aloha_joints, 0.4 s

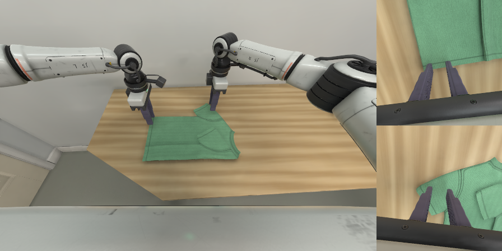R joints 85 17 -89 60 -93 88 -47, 578 -117 832, -1 0 -100, -100 -1 1, 33. L joints 97 34 -107 91 -84 77 -34, 496 167 831, -1 0 -100, -100 0 1, 30. Torso joints 305. Base. Head 0 54. Camera 143 0 1264, 59 0 -81, 0 -100 0
[1.687, 0.592, -1.861, 1.590, -1.468, 1.347, -0.597, 0.24, 1.487, 0.289, -1.549, 1.054, -1.628, 1.538, -0.814, 0.26, 0.305, 0.000, 0.000, 0.000, -0.001, 0.944]

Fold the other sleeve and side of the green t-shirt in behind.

[1.642, 0.528, -1.857, 1.436, -1.472, 1.332, -0.681, 0.24, 1.470, 0.106, -1.553, 0.691, -1.638, 1.501, -0.993, 0.26, 0.305, 0.000, 0.000, 0.000, 0.001, 0.943]
